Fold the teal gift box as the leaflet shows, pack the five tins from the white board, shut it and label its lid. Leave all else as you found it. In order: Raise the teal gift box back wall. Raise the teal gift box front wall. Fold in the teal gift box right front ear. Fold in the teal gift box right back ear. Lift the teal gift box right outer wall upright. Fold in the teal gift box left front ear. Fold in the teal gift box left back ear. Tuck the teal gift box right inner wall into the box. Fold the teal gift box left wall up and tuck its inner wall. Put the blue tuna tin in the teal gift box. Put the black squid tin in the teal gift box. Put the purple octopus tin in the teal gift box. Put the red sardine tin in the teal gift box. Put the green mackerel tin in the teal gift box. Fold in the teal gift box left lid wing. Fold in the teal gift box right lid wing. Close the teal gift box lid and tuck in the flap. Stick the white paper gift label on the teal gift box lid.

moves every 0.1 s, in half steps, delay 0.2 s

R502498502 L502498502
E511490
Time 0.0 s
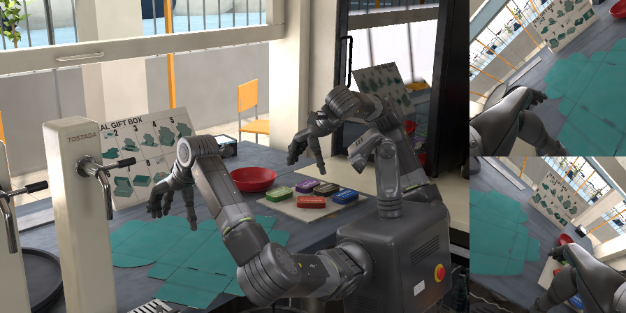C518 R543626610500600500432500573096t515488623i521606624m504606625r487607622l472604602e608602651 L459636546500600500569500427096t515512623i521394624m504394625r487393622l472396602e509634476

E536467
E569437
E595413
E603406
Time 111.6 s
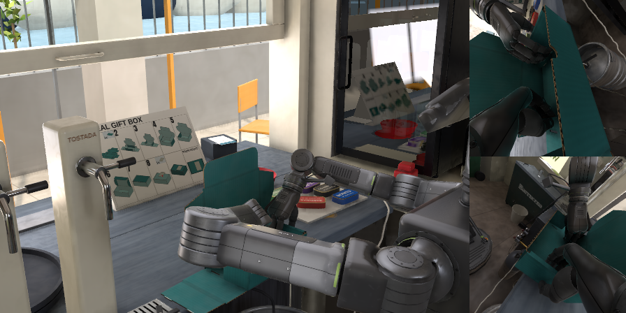C518 R527674591500600500435500424033t516528623i520577625m504576625r487578622l472574609e611639586 L488677563451587509476497403000t512460625i522448624m505448625r490457556l478459551e482608464

R504490498t500503499i500495499r500499500
R501488499t500505499i500494499m500497499r500498500l500498500
R501486499t500506499m500497499
R501486499t501507498i500495499m500497499r500498499
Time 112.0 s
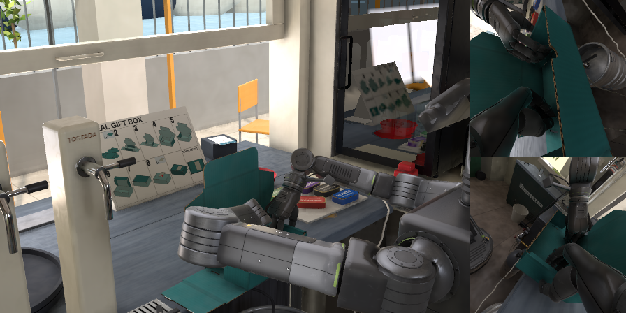C518 R528673591500600500435500424030t515529623i520575625m504575625r487577622l472573609e611639586 L488677563451586509476497403000t512460625i522448624m505448625r490457556l478459551e482608464

Rt501508498i500494499m500497500r500498499l500499500
Rt501509498m500497500
R500496497t501509498i500493499m500497500r500499500l500499500
Rt501510497i500493499m500496499l500498500
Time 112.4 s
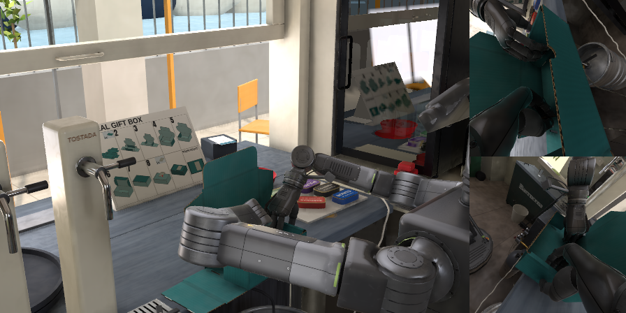C518 R528672591500600500435500424026t516531623i521572625m504572625r487575621l472571609e611638586 L488677563451586509476497403000t513460625i522447624m505448625r490457556l478459551e482608464

Rt501512497i500492499m500496499r500499500
Rt501513496m500496499r500498500l501498500
Rt501514496i500493499
Rt501514495i500492498m500496499l500498500
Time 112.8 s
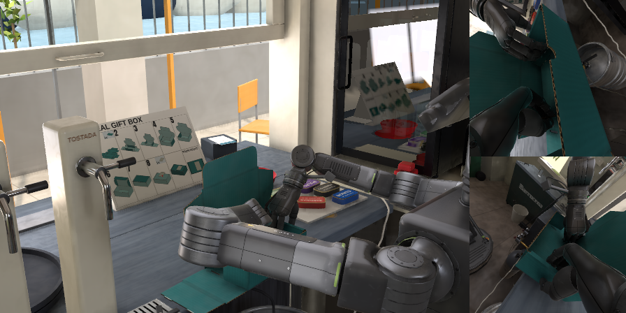C518 R528672591500600500435500424020t516534623i521569625m504569624r487574621l472569609e611638586 L488677563451586509476497403000t513460625i522447625m505448625r490457556l478459551e482608464

R499496499t501516495i500491498r500498500
R496494502501498501500t501517494i500490497m500495499
R497490503501496501500t501518493i500489497r500498500l500499500
R497488500t501519493i499488497m500495499r500498500
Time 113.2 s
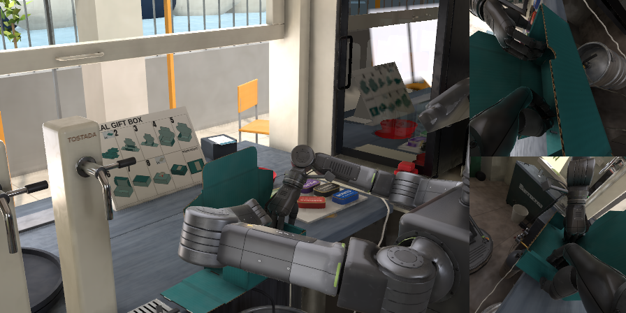C518 R527671592500600500435500424018t516535623i521569625m504568624r488571621l472567609e610638586 L488677563450586509476497403000t512460625i522447625m505448625r490457556l478459551e482608464

R499488499t501520492m500494499r500498500
R500490497t501521492i499488497r500498500l500499500
Rt501522491i500487497m501493498r500498500
Rt502523490i500486496r500498500l500499500
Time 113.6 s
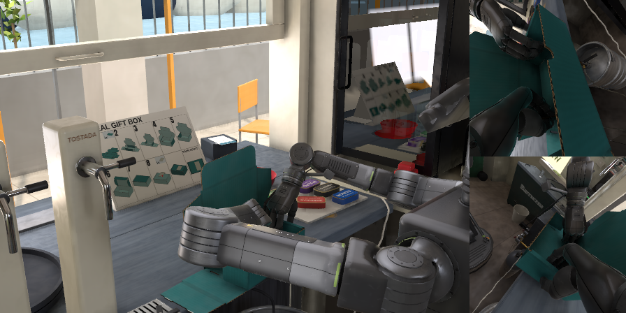C518 R527670592500600500436500423017t516536623i521568625m504568625r488569621l472567609e610637586 L488677563450586509476497403000t513460625i522447625m505449624r490457556l478459551e482608464

R500496497t502524489i500484495m501492497r500497500l500499500
hold
Rt502526488i499483495m500491497r500497500
hold
Rt502528487i499483495r500497499
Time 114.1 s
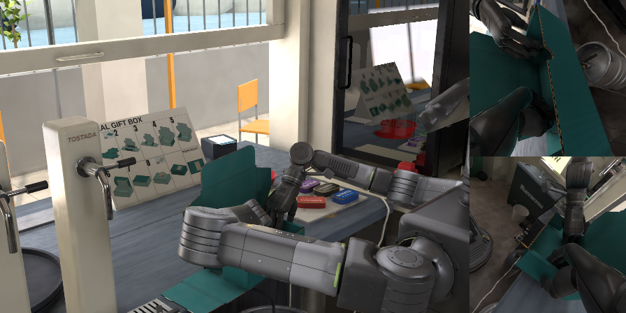C518 R527670592500600500436500423016t516536623i521568625m505568625r488567621l472565609e610637586 L488677563450586509476497403000t513460625i522447625m505449624r490457556l478459551e482608464

Rt502529486i500483495r500496499
Rt503530485i500482494m500491497
hold
hold
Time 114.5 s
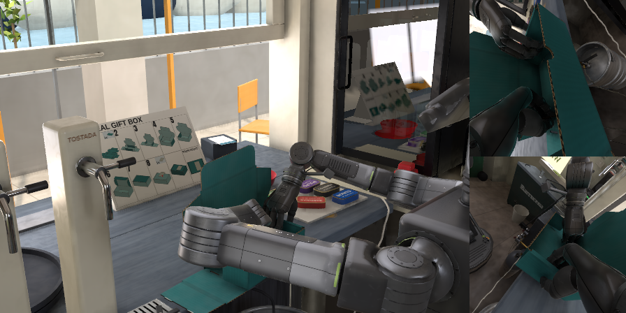C518 R527670592500600500436500423015t516537623i521567625m504566625r487565621l472565609e610637586 L488677563450586509476497403000t513460625i522447625m505449624r490457556l478459551e482608464

hold
hold
hold
hold
